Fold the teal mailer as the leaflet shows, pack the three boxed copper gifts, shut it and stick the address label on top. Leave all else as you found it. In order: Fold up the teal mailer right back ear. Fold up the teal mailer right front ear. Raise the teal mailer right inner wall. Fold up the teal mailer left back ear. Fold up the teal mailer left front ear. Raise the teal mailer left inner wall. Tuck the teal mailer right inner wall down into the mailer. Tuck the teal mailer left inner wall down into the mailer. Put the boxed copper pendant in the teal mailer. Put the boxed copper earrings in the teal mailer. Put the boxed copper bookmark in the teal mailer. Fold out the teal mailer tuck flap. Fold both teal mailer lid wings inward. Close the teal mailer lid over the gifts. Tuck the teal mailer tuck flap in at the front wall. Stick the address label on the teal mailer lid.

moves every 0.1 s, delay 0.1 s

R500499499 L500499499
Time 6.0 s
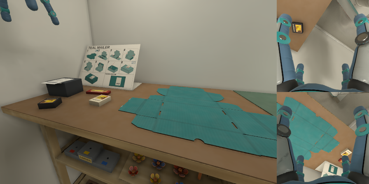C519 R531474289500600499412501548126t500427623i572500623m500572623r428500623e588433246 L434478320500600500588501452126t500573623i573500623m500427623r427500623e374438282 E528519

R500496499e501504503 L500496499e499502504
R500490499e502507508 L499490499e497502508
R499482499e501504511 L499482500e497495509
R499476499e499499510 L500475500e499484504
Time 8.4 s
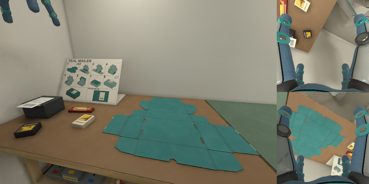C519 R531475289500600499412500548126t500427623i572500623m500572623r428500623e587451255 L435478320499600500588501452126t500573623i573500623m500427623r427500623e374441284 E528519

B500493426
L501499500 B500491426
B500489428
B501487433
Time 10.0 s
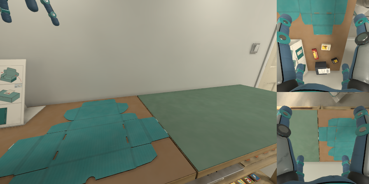C519 R531475289500600499412500548126t500427623i572500623m500572623r428500623e587451252 L434478319499600500588501452126t500573623i573500623m500427623r427500623e374442286 E528519

B501482523
B501484522
B501484538
R500500503 B501483548
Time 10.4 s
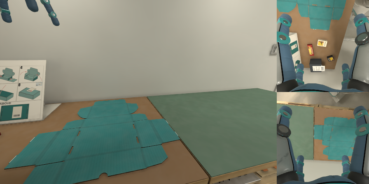C519 R531475289500600499412500548126t500427623i572500623m500572623r428500623e586451254 L434478320499600500588501452126t500573623i573500623m500427623r427500623e373442284 E528519

B500485555
L498498497 B500488558
B501489565
L500500502 B502490575
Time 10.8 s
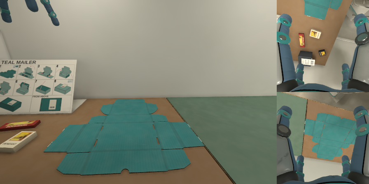C519 R531475289500600499412500548126t500427623i572500623m500572623r428500623e587451255 L434478320500600500588501452126t500573623i573500623m500427623r427500623e373442285 E528519

R499499499 B502491580
B502494575
B502497573
B503498574
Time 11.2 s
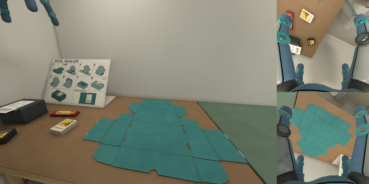C519 R531475289500600499412500548126t500427623i572500623m500572623r428500623e587451252 L434478320500600500588500452126t500573623i573500623m500427623r427500623e375443289 E528519

R500499500 B504499572
B503501564
B502503557
B502504547
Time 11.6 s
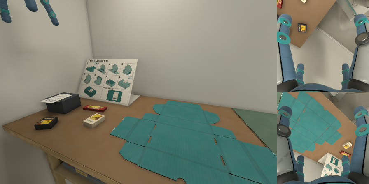C519 R530475289500600499412500548126t500427623i572500623m500572623r428500623e587451253 L434478320500600500588501452126t500573623i573500623m500427623r427500623e374443287 E528519

B502506536
L501499501 B501507525
R501499500 B501508513
L501498500
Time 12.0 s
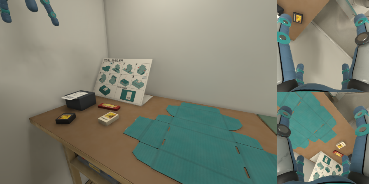C519 R531475289500600499412500548126t500427623i572500623m500572623r428500623e586451254 L434478320499600500588501452126t500573623i573500623m500427623r427500623e373442285 E528519

hold
hold
L499499499
hold
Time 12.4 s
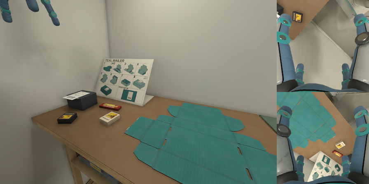C519 R531475289500600499412500548126t500427623i572500623m500572623r428500623e587451255 L434478320500600500588501452126t500573623i573500623m500427623r427500623e373441285 E528519

R500499499
hold
hold
hold
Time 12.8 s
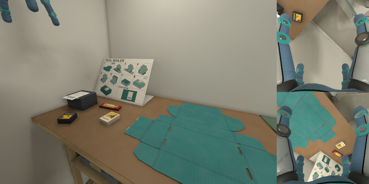C519 R531475289500600499412500548126t500427623i572500623m500572623r428500623e587451255 L434478320499600500588501452126t500573623i573500623m500427623r427500623e373442285 E528519

B500500500
E490510
E469532
E446555
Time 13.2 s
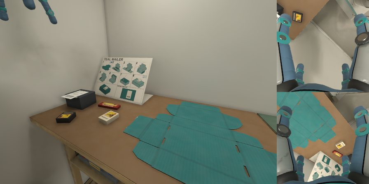C522 R528474291500600499410500544126t500427623i572500623m500572623r428500623e585450258 L430477317499600500590501455126t500573623i573500623m500427623r427500623e371441279 E526521

E438563
E452548
hold
hold
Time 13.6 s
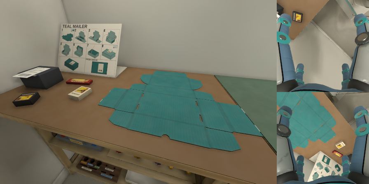C535 R513469296500600499403500523126t500427623i572500623m500572623r428500623e576445277 L412472300499600500597501476126t500573623i573500623m500427623r427500623e363436250 E513534

hold
hold
hold
hold
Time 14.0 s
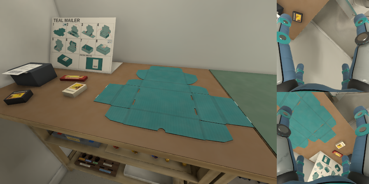C535 R513469296500600499403500522126t500427623i572500623m500572623r428500623e576445278 L412472300499600500597501477126t500573623i573500623m500427623r427500623e362435250 E513534

hold
Rt500510504i495500502m500495502r505500502
Rt500537509i485500506m500485506r515500506
Rt500563504i465500509m500465509r535500509
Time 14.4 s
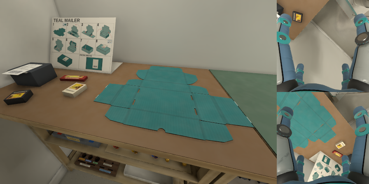C535 R513469296500600499403500522116t500439628i568500625m500568625r432500625e576445278 L412472300499600500597501477126t500573623i573500623m500427623r427500623e362435250 E513534

Rt500580487i455500506m500455506r545500506
Rt500562480i458500502m500458502r542500502
hold
Ri493500500m500493500r507500500
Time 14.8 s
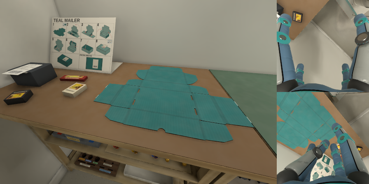C535 R513469296500600499403500522000t500518615i524500631m500524631r476500631e576445278 L412472300499600500597501477126t500573623i573500623m500427623r427500623e362435250 E513534

Rt500502498i496500498m500495498r504500498
Rt500498501i494500490m500490490r506500490
Rt500488506i493500475m500490474r507500475
Rt500484508i500500467m500497464r500500467
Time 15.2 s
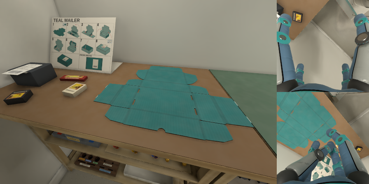C535 R513469296500600499403500522000t500517615i513500622m500521625r487500622e576445278 L412472300499600500597501477126t500573623i573500623m500427623r427500623e362435250 E513534

Rt500484508i506500472m500498467r494500472
Rt500488506i507500482m500495477r493500482
Rt500495502m500502491
Ri502500496r498500496
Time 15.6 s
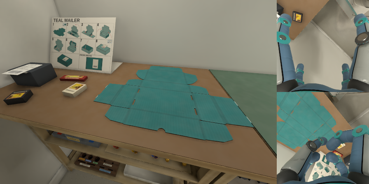C535 R513469296500600499403500522003t500501623i518500592m500518593r482500592e576445278 L412472300499600500597501477126t500573623i573500623m500427623r427500623e362435250 E513534

R501500500m500502498
R512513508501500502500i501500499r499500499e519501497
R527530518501500504500e540500491
R537539523501500506500e546506489
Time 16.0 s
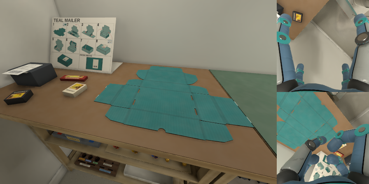C535 R519476300498600500403498522006t500500623i519500591m500519591r481500591e585445276 L412472300500600500597500477126t500573623i573500623m500427623r427500623e363435250 E513534

R538541525501500506500e543520491
R537541524502500506500e537529493
R536541524502500506500e533530492
R537541524502501506500
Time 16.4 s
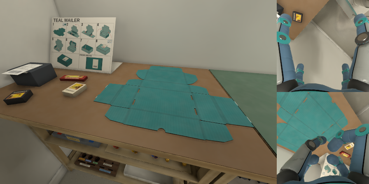C535 R535494311488599502403488522006t500500623i519500591m500520591r481500591e602455272 L412472300500600500597500477126t500573623i573500623m500427623r427500623e363435250 E513534

R536540524502500506500
R536541524501500505500e522535491
R537541525501501505500
R537540525502501506500
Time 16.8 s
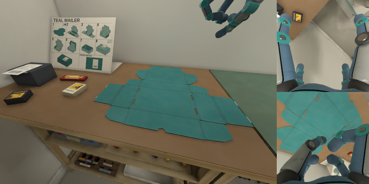C535 R551513322479598504405479523006t500500623i519500591m500520591r481500591e611470267 L412472300499600500597501477126t500573623i573500623m500427623r427500623e362435249 E513534

R537540525502500506500
R536540524502500505500
R536541524502500505500
R535541524502500505500
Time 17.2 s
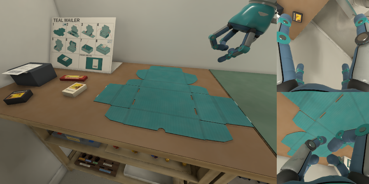C535 R567531333471595506407470522006t500500623i519500591m500520591r481500591e614481264 L412472300499600500597501477126t500573623i573500623m500427623r427500623e363435249 E513534

R534543523502500505500
R524548516502500504500
R512553508
R504536502
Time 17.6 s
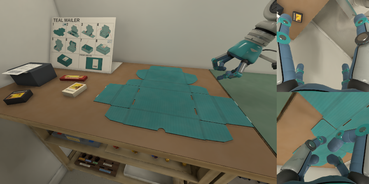C535 R577556340465593508409464522006t500500623i519500591m500520591r481500591e609493265 L412472300499600500597501477126t500573623i573500623m500427623r427500623e362435249 E513534

R501512500
hold
hold
hold
hold
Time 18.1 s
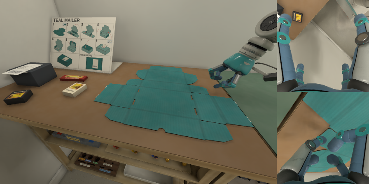C535 R578557340465593508409464522006t500500623i519500591m500520591r481500591e608495265 L412472300499600500597501477126t500573623i573500623m500427623r427500623e363435249 E513534

hold
R500497499
hold
R500497499
hold
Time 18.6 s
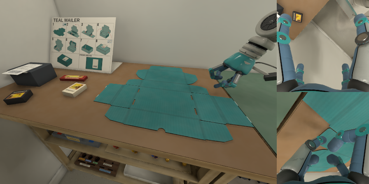C535 R578557340465593508409464522006t500500623i519500591m500520591r481500591e609494265 L412472300499600500597501477126t500573623i573500623m500427623r427500623e363435249 E513534

hold
hold
L501499499500499499500
L505501498499498497500
L509502497497497494500
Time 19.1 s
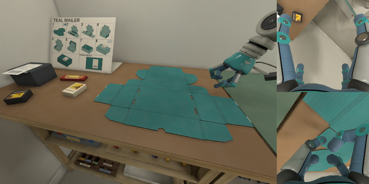C535 R578556340465593508409464522006t500500623i519500591m500520591r481500591e609494265 L413472300501600500598498478126t500573623i573500623m500427623r427500623e362436250 E513534

L512503496496495491500e498504501
Re500497501 L516504496495493488500e497506502
L520504496494491486500e496507502
L524502495492489484500e496507503
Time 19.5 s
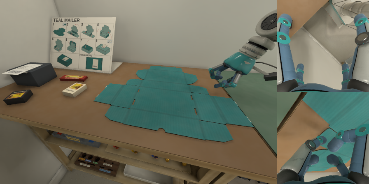C535 R578557340465593508409464522006t500500623i519500591m500520591r481500591e609494265 L420474298519598493598481489126t500573623i573500623m500427623r427500623e361438250 E513534

L528500494489487481500e496509504
L531497495486485479500
L533494496483482478500
L534489497480480477500e497509505
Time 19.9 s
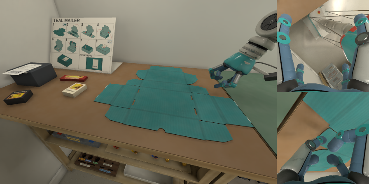C535 R578557340465593508409464522006t500500623i519500591m500520591r481500591e609494265 L434474296550585482586453518126t500573623i573500623m500427623r427500623e360442252 E513534

L535484500476479476500
L535479504472477475500
L532477509467476476500
L529474514463476476500e499512510
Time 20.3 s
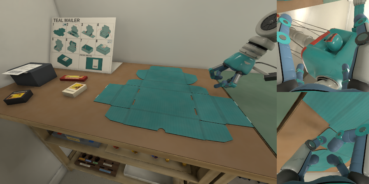C535 R578557340465593508409464522006t500500623i519500591m500520591r481500591e609494265 L450465297583551476552446566126t500573623i573500623m500427623r427500623e358447256 E513534

L526473521458476476500e500509510
L521474529454476478500e501509512
L517480536449477480500e501510513
L512488542445478481500e502511514
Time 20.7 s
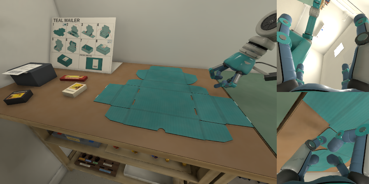C535 R578557340465593508409464522006t500500623i519500591m500520591r481500591e609494265 L461453313600502494505508600126t500573623i573500623m500427623r427500623e359452261 E513534

L509498546441479482500e503511515
L506511548438480484500e504509515
L506525548436481485500e506508517
L511538545439482488500e509511523
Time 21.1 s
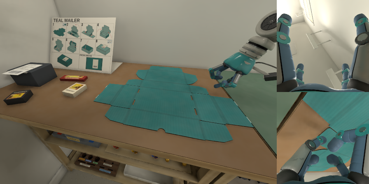C535 R578557340465593508409464522006t500500623i519500591m500520591r481500591e609494265 L464457332596489526493579561126t500573623i573500623m500427623r427500623e361456269 E513534

L524544538453485495500
L537543527470490503500
L544540517480495507500
L547539507483497510500e529527539
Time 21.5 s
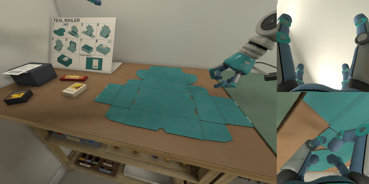C535 R578557340465593508409464522006t500500623i519500591m500520591r481500591e609494265 L479477346590509543486599509126t500573623i573500623m500427623r427500623e370466285 E513534

L547540499484498512500e532530535
L543544495483499514500e535526532
L533546497482497517500e534520527
L523547498481495520500e534516523
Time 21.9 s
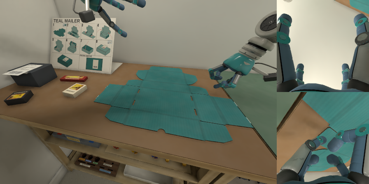C535 R578557340465593508409464522006t500500623i519500591m500520591r481500591e609494265 L497498345584538539466592482126t500573623i573500623m500427623r427500623e385477299 E513534

L517544496482495521500e533509520
R499498499 L513542491483496521500e535508518
L510539487485497522500e533509515
L508534483486498522500e533507513
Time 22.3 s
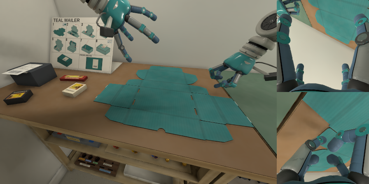C535 R578557340465593508409464522006t500500623i519500591m500520591r481500591e609494265 L503520341561574528439566456126t500573623i573500623m500427623r427500623e399481307 E513534

L505529480487498521500e532505511
L503525479489499520500e530504509
L501520479490501520500e530502508
L500516479491501519500e528503506
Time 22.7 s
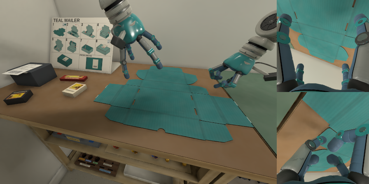C535 R577557340465593508409464522006t500500623i519500591m500520591r481500591e609494265 L504531333538591515425540448126t500573623i573500623m500427623r427500623e413483311 E513534

L499512480493501517500e525503504
L497509481494501515500e523502503
L497506483495502514500e519502502
L497504486496502512500e519500502
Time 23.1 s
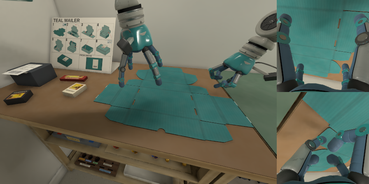C535 R578557340465593508409464522006t500500623i519500591m500520591r481500591e609494265 L503536325516599506417516446126t500573623i573500623m500427623r427500623e423484312 E513534

L498503488496501511500e516501501
L498501490497501509500e512503500
L498500491498501506500e509501500
L498499494499501504500e505500500
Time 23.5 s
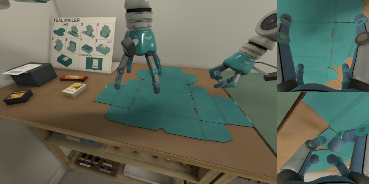C535 R578557340465593508409464522006t500500623i519500591m500520591r481500591e609494265 L502537320502600501415502448126t500573623i573500623m500427623r427500623e429484312 E513534

L499499497
L500499499500500501500
hold
hold
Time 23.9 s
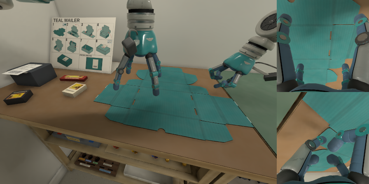C535 R578557340465593508409464522006t500500623i519500591m500520591r481500591e609494265 L502537320500600500415500448126t500573623i573500623m500427623r427500623e430485312 E513534

hold
hold
L499497498
hold
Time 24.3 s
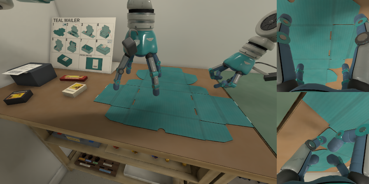C535 R577557340465593508409464522006t500500623i519500591m500520591r481500591e609494265 L501537320500600500415500448126t500573623i573500623m500427623r427500623e430484312 E513534

hold
L502500501t500499500i499500500m500501500r501500500
L513508509t500491500i491500500m500509500r509500500
L524518517t500493502i494500502m500506502r506500502
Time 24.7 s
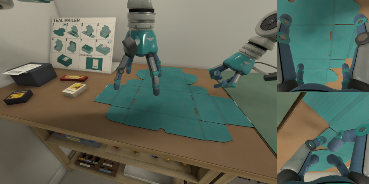C535 R578557340465593508409464522006t500500623i519500591m500520591r481500591e609494265 L504539321500600500415500448126t500570623i570500623m500430623r430500623e432485312 E513534

L529522520t500487503i480500504m500520504r520500504
L528523519500500500500t500498499i497500499m500503499r503500499
L521523514i500500498m500500498r500500498
L515524510t500503498i504500497m500496497r496500497
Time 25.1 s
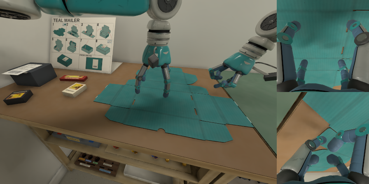C535 R577557340465593508409464522006t500500623i519500591m500520591r481500591e609494265 L515549330500600499415499448109t500563624i560500625m500440625r440500625e446490310 E513534

L507524505t500499499i501500499m500499499r499500499
L502523501t500487501i480500501m500520501r520500501
L500514499t500498500i499500500m500501500r500500499
Li503500499m500497499r497500499
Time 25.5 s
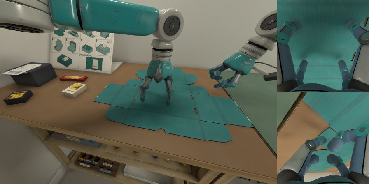C535 R578557340465593508409464522006t500500623i519500591m500520591r481500591e609494265 L517559331500600500415500448095t500556624i552500625m500448625r448500624e450494307 E513534

hold
hold
hold
L500501499
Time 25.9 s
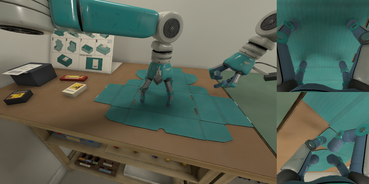C535 R578557340465593508409464522006t500500623i519500591m500520591r481500591e609494265 L517559331500600500415500448109t500561623i561500623m500439623r439500623e450494307 E513534

L500504499
L500505499
L500505499
L500506499
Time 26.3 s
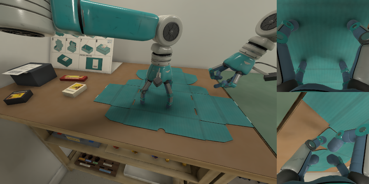C535 R578557340465593508409464522006t500500623i519500591m500520591r481500591e609494265 L517562331500600500415500448109t500561623i561500623m500439623r439500623e450496307 E513534

L499506499
L499507499
L499510499
L499511499
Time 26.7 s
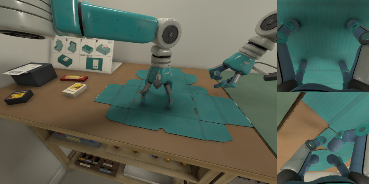C535 R578557340465593508409464522006t500500623i519500591m500520591r481500591e609494266 L518562332501600500415501448109t500561623i561500623m500439623r439500623e451496307 E513534

L499512499m500498501
Lt500501500
Li501500501r499500501
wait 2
L499513498m500497500
R501502501 L499514498
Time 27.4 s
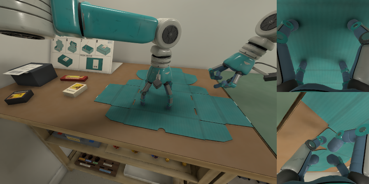C535 R578557340465593508409464522006t500500623i519500591m500520591r481500591e609494266 L518562332501600501415502448109t500562623i562500623m500440624r438500623e450496307 E513534

R501504502 Lm500496500
R501506502
R501506501
R501505501 Li501500501m500496499
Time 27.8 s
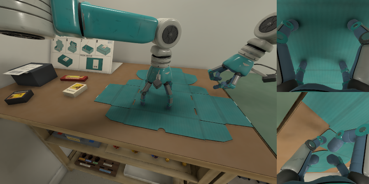C535 R578559340465593508409464522006t500500623i519500591m500520591r481500591e608495266 L518562332501600501415502448109t500562623i562500623m500440624r438500623e450496307 E513534

R501505502 Lm500495499
R500506502 Lt500499500
R500506501 Lm500499500
R500505501 Lm500502500
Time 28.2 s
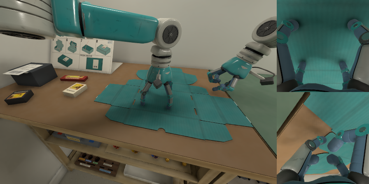C535 R578561340465593508409464522006t500500623i519500591m500520591r481500591e607496266 L518562332501600500415501448113t500562623i561500623m500436623r438500623e451496307 E513534

R501505501
R501505501 L498514499m500502500
R500505501 Lt500501500
R500505501 Li502500501m500501500r500500501
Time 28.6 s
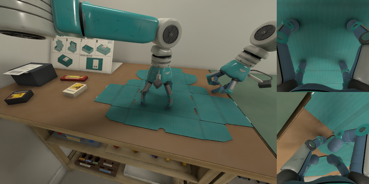C535 R578564340465593508409464522006t500500623i519500591m500520591r481500591e606497266 L518562332501600500415501448110t500561623i561500623m500437623r438500623e451496307 E513534

R500506501
R500506501
R500499501t500498501
Rt500496502
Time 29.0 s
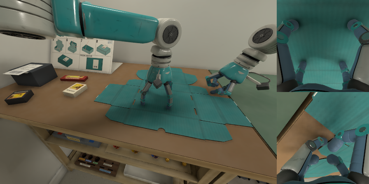C535 R578565341465593509409464522003t500503621i519500591m500520591r481500591e605498267 L518562332501600500415501448110t500562623i561500623m500438623r438500623e451496307 E513534

hold
Li502500500
hold
Lr500500501
R500500501
R499499502
R498499503t500498501
